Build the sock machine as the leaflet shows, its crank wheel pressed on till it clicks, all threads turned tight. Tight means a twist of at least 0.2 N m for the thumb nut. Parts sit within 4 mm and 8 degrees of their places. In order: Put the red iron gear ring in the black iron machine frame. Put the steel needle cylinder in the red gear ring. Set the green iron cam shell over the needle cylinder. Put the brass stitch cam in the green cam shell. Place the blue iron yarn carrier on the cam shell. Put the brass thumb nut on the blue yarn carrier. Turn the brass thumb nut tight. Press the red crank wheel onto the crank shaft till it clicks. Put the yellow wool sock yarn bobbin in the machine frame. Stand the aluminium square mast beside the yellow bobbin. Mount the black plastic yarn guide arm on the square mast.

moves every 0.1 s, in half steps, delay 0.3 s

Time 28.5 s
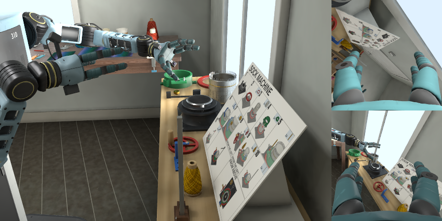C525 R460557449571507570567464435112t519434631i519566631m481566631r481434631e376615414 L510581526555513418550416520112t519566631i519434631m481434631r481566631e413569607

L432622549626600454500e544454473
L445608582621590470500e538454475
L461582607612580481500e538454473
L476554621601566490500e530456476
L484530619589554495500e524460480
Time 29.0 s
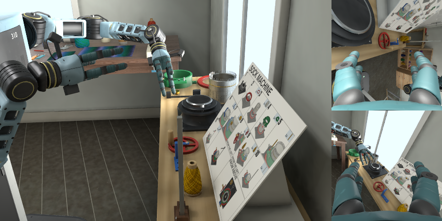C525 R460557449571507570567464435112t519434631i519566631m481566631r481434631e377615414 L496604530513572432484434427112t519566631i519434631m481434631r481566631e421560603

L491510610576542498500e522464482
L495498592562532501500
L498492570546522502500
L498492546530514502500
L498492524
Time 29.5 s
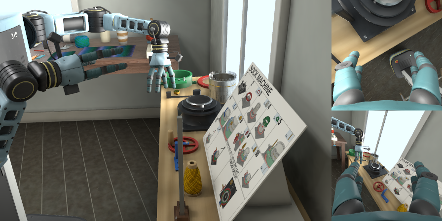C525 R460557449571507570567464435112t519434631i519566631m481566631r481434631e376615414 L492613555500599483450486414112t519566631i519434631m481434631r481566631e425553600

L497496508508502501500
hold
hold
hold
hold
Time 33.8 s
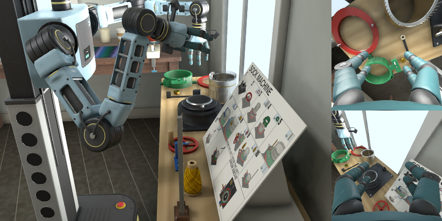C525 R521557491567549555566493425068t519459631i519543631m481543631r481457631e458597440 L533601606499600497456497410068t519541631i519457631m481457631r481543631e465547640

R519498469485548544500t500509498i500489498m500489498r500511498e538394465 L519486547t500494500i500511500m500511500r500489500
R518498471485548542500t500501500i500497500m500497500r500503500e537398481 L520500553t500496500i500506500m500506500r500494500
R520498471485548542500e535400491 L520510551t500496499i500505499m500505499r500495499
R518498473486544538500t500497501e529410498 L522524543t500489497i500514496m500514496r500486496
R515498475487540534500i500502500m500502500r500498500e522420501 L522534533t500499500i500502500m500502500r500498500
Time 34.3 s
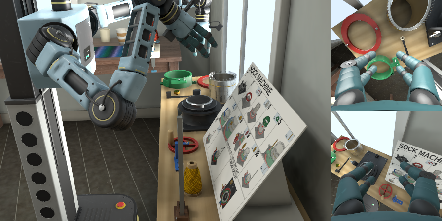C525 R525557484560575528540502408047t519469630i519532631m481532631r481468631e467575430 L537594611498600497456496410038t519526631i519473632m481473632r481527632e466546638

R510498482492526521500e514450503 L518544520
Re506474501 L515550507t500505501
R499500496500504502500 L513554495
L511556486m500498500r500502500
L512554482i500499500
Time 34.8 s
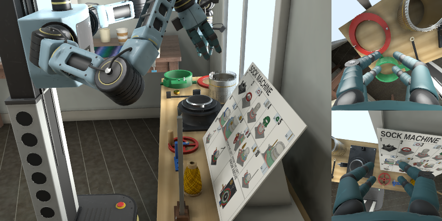C525 R529557478545589505512500401051t519466631i519534631m481534631r481466631e471560430 L542601619498600497456496410029t519523631i519478631m481478631r481522631e468548636

L510554482
R498498502 L510554482
L508554483
L508550483
L507546485
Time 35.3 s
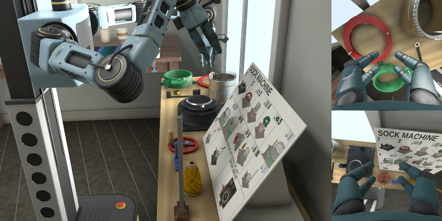C525 R529558478545589505511500401051t519466631i519534631m481534631r481466631e471560430 L545612616498600497456496410032t519524631i519476631m481475631r481525631e471553633

L507538487
L504534489
L504526491
L502522492
L501512496
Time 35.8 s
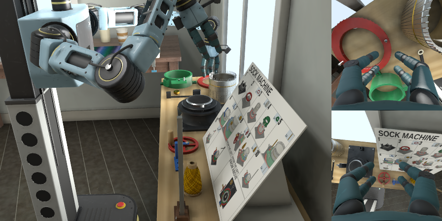C525 R529557478545589505511500401051t519466631i519534631m481534631r481466631e471560430 L547623613498600497456497410032t519524631i519476631m481475631r481525631e474557630

hold
hold
hold
hold
hold
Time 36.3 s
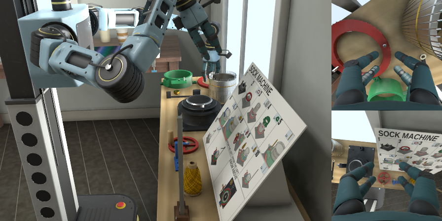C525 R529557478545589505511500401051t519466631i519534631m481534631r481466631e471560430 L548626612499600497456497410032t519524631i519476631m481475631r481525631e474558628

R496498497
hold
hold
R496500499
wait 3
L493524503500508500500
L489546506500514500500
L487558505
L491550504
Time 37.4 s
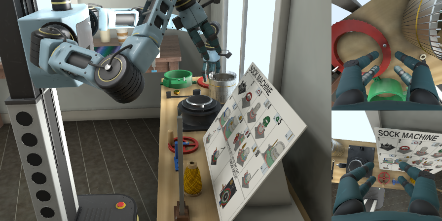C525 R529557478545589505511500401051t519466631i519534631m481534631r481466631e471560430 L548627612499600497456497410032t519524631i519476631m481475631r481525631e474558628

L494530501
L496514499
Lt500495500i500505500m500505500r500495500
Lm500505500
Lr500495500
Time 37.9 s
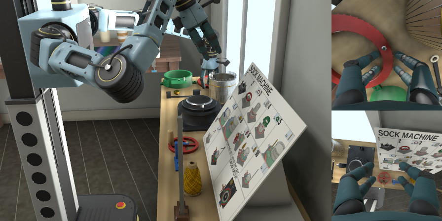C525 R529557478545589505511500401051t519466631i519534631m481534631r481466631e471560430 L546635613499600497451497413033t519524631i519476631m481475631r481525631e474562628

Lt500495500i500505500m500505500r500495500
Li500505500m500505500r500495500
Lt500501500i500505500m500505500r500499500
Li500505500m500505500
Li500501500m500505500
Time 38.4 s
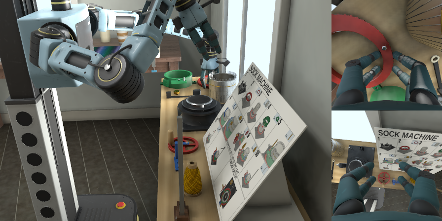C525 R529557478545589505511500401051t519466631i519534631m481534631r481466631e471560430 L546635613499600498451498413022t519518631i519480631m481478631r481519631e474562628

Lm500505500
Lm500505500
Lm500505500
Lm500506500
Lt500492498i500512496m500513496r500487496
Lt500476489i500536480m500536479r500463479
Lt500464476i500550457m500550455r500449456
Lt500462472i500551448m500551447r500448447
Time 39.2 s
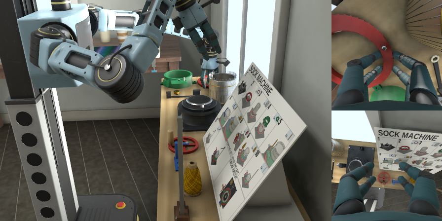C525 R529557478545589505511500401051t519466631i519534631m481534631r481466631e471560430 L546635613499600498451498413021t519519631i519482631m481483631r481519631e474562628

Lt500463473i500550449m500550448r500449448
Lt500464474m500550449r500449449
Li500550450
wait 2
L496486499
L496470499
L498452500
L498442500498500500500
R494498499500500500500 L496430499
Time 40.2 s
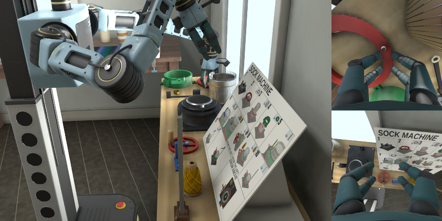C525 R529558478545589505511500401051t519466631i519534631m481534631r481466631e471560430 L546635613498600498451497413015t519516629i519485630m481485630r481516631e474561628

L496416499t499466477i500551448m500551447r500450451
L498396500
L496382497t499469480i500553446m500553445r500453455
L496374491
L490376478
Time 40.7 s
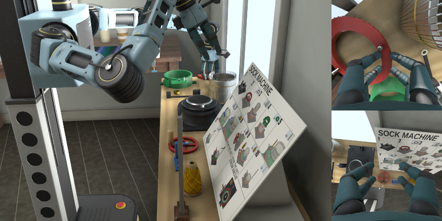C525 R529557478544589505511500401051t519466631i519534631m481534631r481466631e471560430 L546623613498600496451495413015t519513627i519482632m481482632r481513628e473556631

L484386458
R498498498 L479400434
L473424413e507468485
L468444397504502499500t500469481i500553445m500553444r500453456e513472478
L464460388e515478475
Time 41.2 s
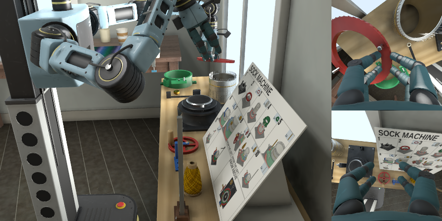C525 R529557478544589505511500401051t519466631i519534631m481534631r481466631e471560430 L545599609498600495451495413015t518513627i519482632m481483632r481513628e472547632

L462468386e519480469
L463472384
L463474384
L463476384
L463480384i500553444m500553443r500453457
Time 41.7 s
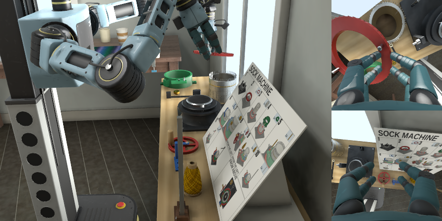C525 R529557478544590505511500401051t519466631i519534631m481534631r481466631e471560430 L539589588498600496450496413015t519513627i519482632m481483632r481513628e475542627

L463488384
L463496384
L463508384502502498500
L462516386
L464528388t500470482i500552443r500453458
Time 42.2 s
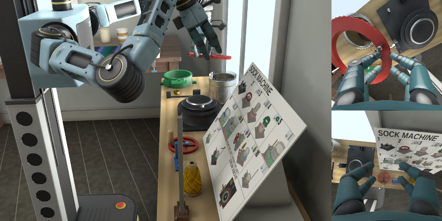C525 R529557478544589505511500401051t519466631i519534631m481534631r481466631e471560430 L532586563498600497450496413015t519513627i519482632m481483632r481513628e480541617

L463536392
L465544395
L466550399
L467554401
L469556404503500496500i500552442m500552441
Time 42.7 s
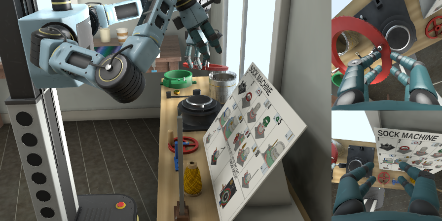C525 R529557478544589505511500401051t519466631i519534631m481534631r481466631e471560430 L525592540497600497449496414015t519513627i519482632m481483632r481514628e485543603

L470556410
L473556421
L481554445
L490550471
L495534493t500470483r500453459
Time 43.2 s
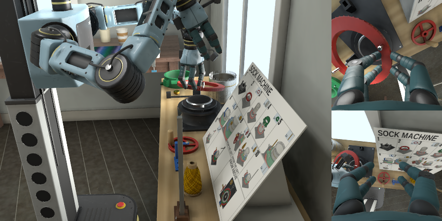C525 R529557477544589505511500401051t519466631i519534631m481534631r481466631e471560430 L519604519498600498449497414015t519513627i519482632m481483632r481514628e486548588

hold
L499504504i500552440m500552441r500452458
hold
hold
hold
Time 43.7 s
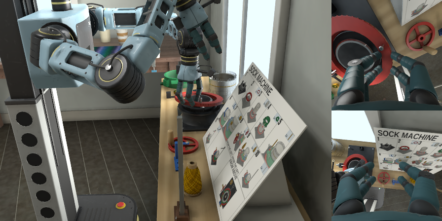C525 R529557478544589505511500401051t519466631i519534631m481534631r481466631e471560430 L517612513498600498449497414015t519514628i519483631m481484631r481515629e486551584

hold
Lt499468481i500551441m500551440r500451456
L497496505
hold
hold
L497496504502500498500m500551442r500451457
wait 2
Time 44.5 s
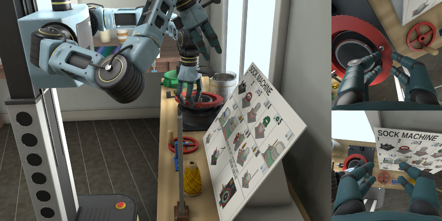C525 R529557477544589505511500401051t519466631i519534631m481534631r481466631e471560430 L518613514498600498449497414015t518515628i519483631m481484631r481515629e486552584

L499496504i500551440m500551440
L503500505502498498500
L505502505
L503506505
L500508502
L498510502t500469482m500551441
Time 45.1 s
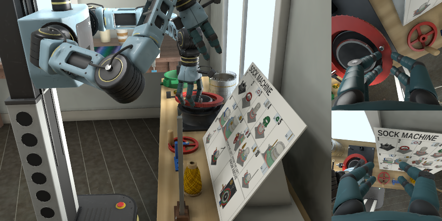C525 R529557477544589505511500401051t519466631i519534631m481534631r481466631e471560430 L518613514499600498450498413015t518515628i519483631m481484631r481515629e486552584

L496510501
L498510502
L498510502m500551439
L498510502
L498508502
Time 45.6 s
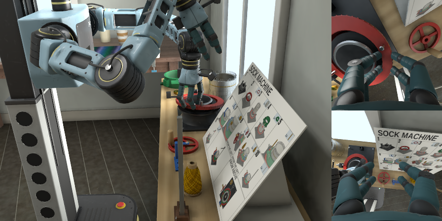C525 R529557477544589505511500401051t519466631i519534631m481534631r481466631e471560430 L518616514499600498450498413015t519515629i519484631m481484631r481515630e486553584

Lt500467481i500550441m500550441
hold
hold
L498496502
hold
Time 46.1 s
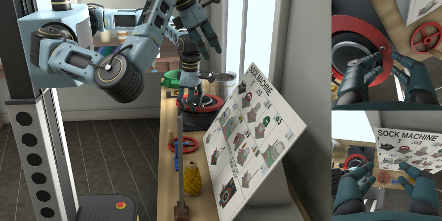C525 R529557477544589505511500401051t519466631i519534631m481534631r481466631e471560430 L518618514499600499450498413015t519516629i519484630m481485630r481516630e486554584

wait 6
Lt499468482i500549444m500549445r500451458
L498498502500500500500t500484494i500532480m500532480r500471486
Lt500501500i500499500m500499500r500501500
Lt500502500i500498500m500498500r500502500
Lt500502500i500498500m500498500r500502500
hold
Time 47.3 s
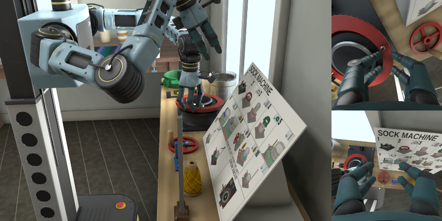C525 R529557477544589505511500401051t519466631i519534631m481534631r481466631e471560430 L518617514498600498450498413017t519517630i519483630m481484631r481517631e486554584

Li500497500m500496500r500502500
Lt500502501
Lr500502500
Lm500497500
hold
hold
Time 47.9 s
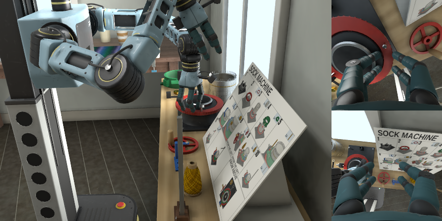C525 R529557477544589505511500401051t519466631i519534631m481534631r481466631e471560430 L518617514499600499450498413025t519520631i519479631m481480630r481521631e486554584

L499474506498500500500m500497501
L502448511496498499500
L510422529497494495500
L522414552498490491500t500501500i500499500
L538420585499484485500m500501500r500501500
L551434611498480481500
L559456631496476479500t500501500m500501500
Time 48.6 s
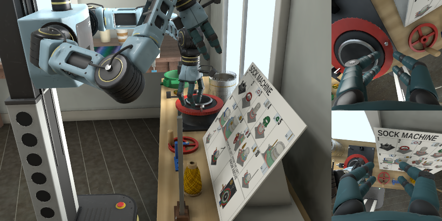C525 R529557477544589505511500401051t519466631i519534631m481534631r481466631e471560430 L519609517500600497452497413025t519520631i519479631m481478631r481521631e486549588

L563476640495474476500
L565490642495472476500
L567494642495472476500
L567494642495472474500m500499500
L567498640495474474500
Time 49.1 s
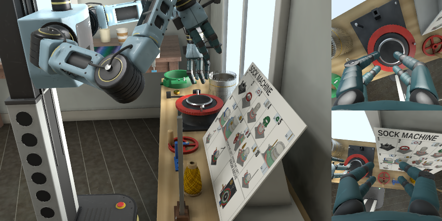C525 R529557478544589505511500401051t519466631i519534631m481534631r481466631e471560430 L531598540515599495466501406027t519522631i519478631m481478631r481522631e483544611

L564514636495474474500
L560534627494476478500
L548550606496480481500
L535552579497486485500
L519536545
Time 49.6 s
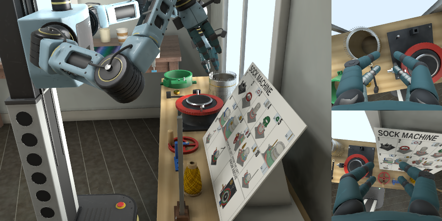C525 R529557478544589505511500401051t519466631i519534631m481534631r481466631e471560430 L546599569533594496485501401027t519522631i519478631m481478631r481522631e474547629

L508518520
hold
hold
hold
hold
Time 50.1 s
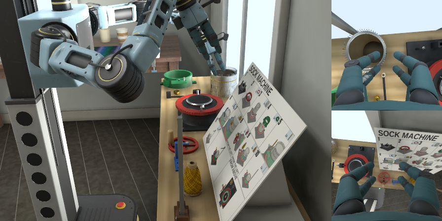C525 R529557478544589505511500401051t519466631i519534631m481534631r481466631e471560430 L552607583541591497493500400027t519522631i519478631m481478631r481522631e471551633

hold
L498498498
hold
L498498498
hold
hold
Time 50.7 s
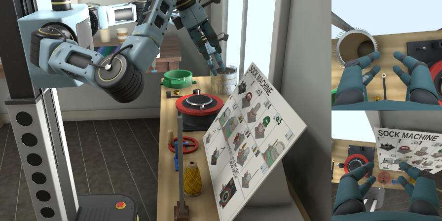C525 R529557478544589505511500401051t519466631i519534631m481534631r481466631e471560430 L552607582541591497493500400027t519522631i519478631m481478631r481522631e471551633

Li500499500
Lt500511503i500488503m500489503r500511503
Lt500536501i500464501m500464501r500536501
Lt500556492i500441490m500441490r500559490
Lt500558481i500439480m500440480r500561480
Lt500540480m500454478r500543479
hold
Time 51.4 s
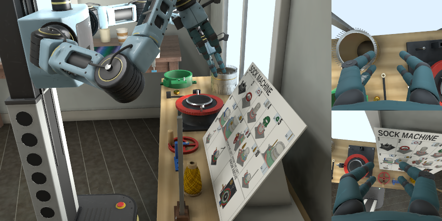C525 R529557478544589505511500401051t519466631i519534631m481534631r481466631e471560430 L552606582541591497493500400090t519555633i519449633m481452634r481551633e471550633

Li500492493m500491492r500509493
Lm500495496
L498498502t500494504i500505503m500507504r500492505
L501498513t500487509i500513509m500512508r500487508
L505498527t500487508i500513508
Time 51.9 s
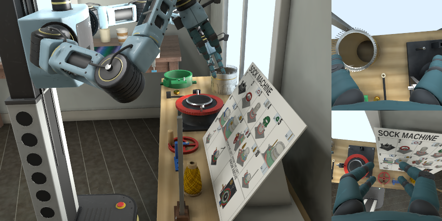C525 R529557478544589505511500401051t519466631i519534631m481534631r481466631e471560430 L552607582541591497493500400112t519594613i519407614m481410616r481594613e471551633

L509496545t500493504i500506503m500505502r500495502
L511496555t500496502i500504502m500502501r500495503
L513494564t499500500i500500499m500503502r500498501
L515494566t500493504i500511506m500514507r500488507
L514494562t500498502i500503502m500501501r500498502
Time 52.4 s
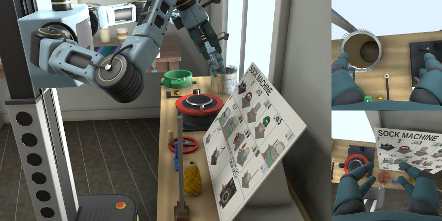C525 R529557478544589505511500401051t519466631i519534631m481534631r481466631e471560430 L553607588540591497493500400112t519581622i519419621m481420622r481581621e470551635

L511496553t500491505i500513507m500513506r500488506e490496508
L508498542t500501499i500498499m500495497r500503498e493494507
L505498534t500502499m500495497
L504496521t500504498r500506497
hold
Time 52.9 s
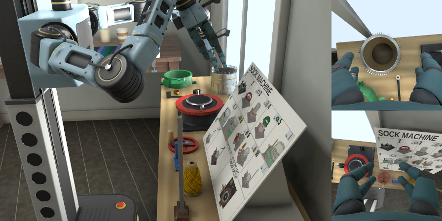C525 R529557478544589505511500401051t519466631i519534631m481534631r481466631e471560430 L556606601540591497493500400112t519574626i519428627m481430628r481572627e467550638

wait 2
Li500499500
hold
L500510498
L505528497
L511544498
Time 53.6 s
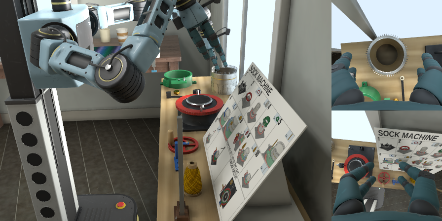C525 R529557478544589505511500401051t519466631i519534631m481534631r481466631e471560430 L557606603541591497493500400112t519578624i519422624m481422624r481578624e466550639

L511548498
L511542498
L506534499
L504522499
hold
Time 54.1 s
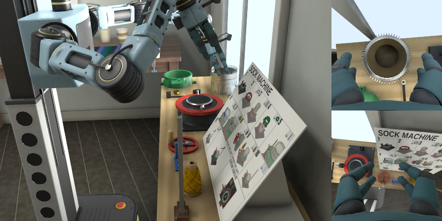C525 R529557478544589505511500401051t519466631i519534631m481534631r481466631e471560430 L559613603540592497493500400112t519578624i519422624m481422624r481578624e468553637

hold
hold
Lt500488507i500513507m500511507r500488507
hold
Lt500488506i500512506m500512506r500488506
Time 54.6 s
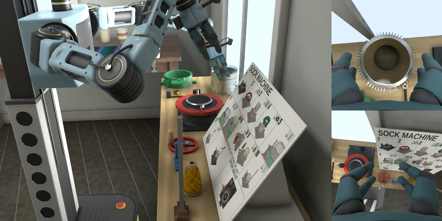C525 R529557478544589505511500401051t519466631i519534631m481534631r481466631e471560430 L560616603540591497493500400112t519578624i519422624m481422624r481578624e469554636

Lt500489502i500510503m500512503r500489503
Lt500502499i500499499m500512501r500490501
Li500496499m500506501r500493501
Lm500499500r500495500
Lt500475505i500534506m500529504r500471504
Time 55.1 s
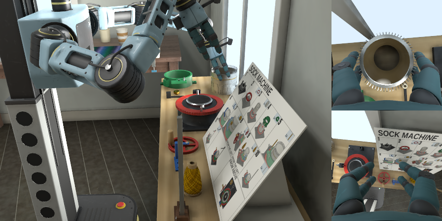C525 R529557478544589505511500401051t519466631i519534631m481534631r481466631e471560430 L560616603541591497493500400112t519565630i519433630m481438631r481562631e469554636

Lt500453504i500566499m500560495r500441495
Lt500440495i500585481m500581476r500420476
Lt499443495m500580475
Li500583480m500580475
hold
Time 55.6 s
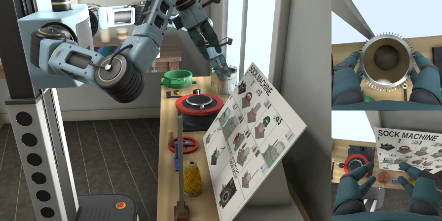C525 R529557478544589505511500401051t519466631i519534631m481534631r481466631e471560430 L560616603541591497493500400109t520561631i519436631m481441632r481557632e469554636

Li500582481m500578477r500423477
Lt498446496i500581482r500424478
Lm500577478
L496496499t498447497i500580483m500576479r500425479
L495476497
L492454490500502500500t499448497i500579484m500575480r500426480
L481434463500506498500
L465426432500512498500
L452422404500516500500i501578485r501427481
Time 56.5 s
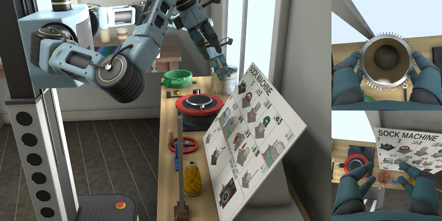C525 R529558478544590505511500401051t519466631i519534631m481534631r481466631e471560430 L560615603540592497493500400108t520561630i519437631m481442632r481557632e469553636

L445424391500520500500
L442428384500522500500i501577485m501574481r501428481
L441432382500522500500
L439440381500522500500t498449498i501577486m501574482r501428482e523472470
L438446377500522502500e526474464
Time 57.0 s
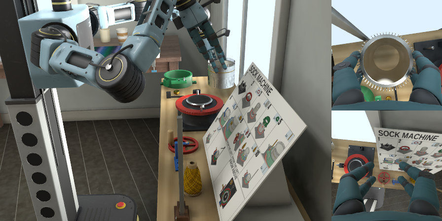C525 R529557478544589505511500401051t519466631i519534631m481534631r481466631e471560430 L553602587540592493483500401108t520561630i519437631m481442632r481557632e469548636

L436458374498522502500i501577486m501574482r501427481e529476457
L436466373498522500500e533482450
L436478373498524500500e534488446
L436484373498524500500i501577486m501574481r501427481e535488438
L436490374498524500500i501577486m501574481r501428481e534490434
